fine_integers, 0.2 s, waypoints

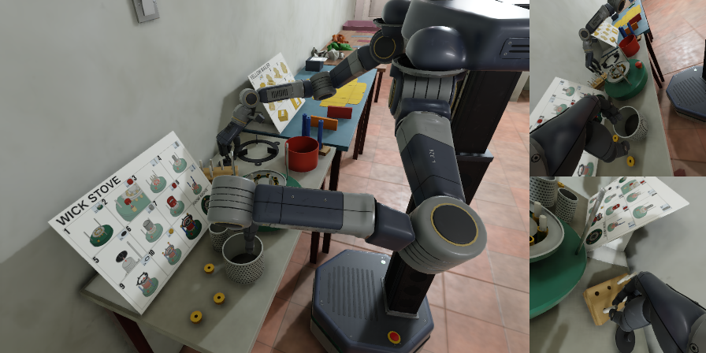R 605 -88 82, 0 0 -100, 66 75 0, 0, tips 15 35 124, 17 55 125, 7 43 72, -10 40 64, -21 39 58. L 405 400 204, 0 0 -100, -25 97 0, 39, tips 15 -20 124, 23 -73 126, 6 -74 126, -10 -40 65, -21 -39 60. Base. Camera 265 828 700, 18 -78 -59, -98 -20 -4
60473,-8752,8230,-11113,-29380,-1,0,1530,3522,12407,1675,5510,12536,658,4325,7237,-968,4028,6449,-2127,3896,5836,40459,40012,20356,-4013,31121,-27,3887,1479,-1969,12438,2332,-7325,12561,619,-7387,12563,-955,-4015,6549,-2126,-3880,5966,0,0,0

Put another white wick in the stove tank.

60498,-8725,8911,-11115,-29377,-3,0,1603,4525,12126,1806,4550,12182,658,4323,6953,-967,4026,6163,-2016,3945,5565,40462,39993,20365,-3983,31125,-16,3897,1438,-1923,12436,2328,-7304,12557,623,-7400,12568,-958,-4017,6509,-2105,-3880,5968,-1,2,-1
